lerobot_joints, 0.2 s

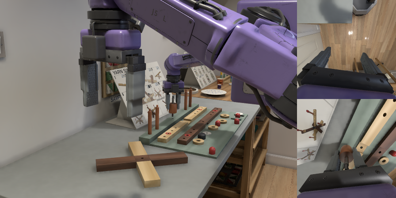R joints 48 64 120 84 -78 -95 -79, 515 -425 93, 1 -1 -100, -82 -58 0, 39. L joints 115 120 92 127 25 159 -164, 261 500 354, 0 0 -100, -98 21 0, 94. Torso joints 825. Base. Camera -24 935 490, 43 -87 -24, -90 -44 0
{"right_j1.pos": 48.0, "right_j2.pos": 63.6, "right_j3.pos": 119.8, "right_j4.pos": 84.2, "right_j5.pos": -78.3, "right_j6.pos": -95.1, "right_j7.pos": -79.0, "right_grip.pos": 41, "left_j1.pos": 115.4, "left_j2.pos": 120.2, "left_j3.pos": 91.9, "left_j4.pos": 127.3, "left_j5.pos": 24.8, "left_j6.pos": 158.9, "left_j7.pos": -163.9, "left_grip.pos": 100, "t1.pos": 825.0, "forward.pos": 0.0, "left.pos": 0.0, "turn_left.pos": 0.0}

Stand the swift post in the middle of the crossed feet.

{"right_j1.pos": 50.3, "right_j2.pos": 64.3, "right_j3.pos": 121.1, "right_j4.pos": 94.1, "right_j5.pos": -74.6, "right_j6.pos": -103.3, "right_j7.pos": -75.4, "right_grip.pos": 30, "left_j1.pos": 115.6, "left_j2.pos": 120.3, "left_j3.pos": 91.6, "left_j4.pos": 127.3, "left_j5.pos": 24.8, "left_j6.pos": 158.7, "left_j7.pos": -163.8, "left_grip.pos": 100, "t1.pos": 825.7, "forward.pos": 0.0, "left.pos": 0.0, "turn_left.pos": 0.0}
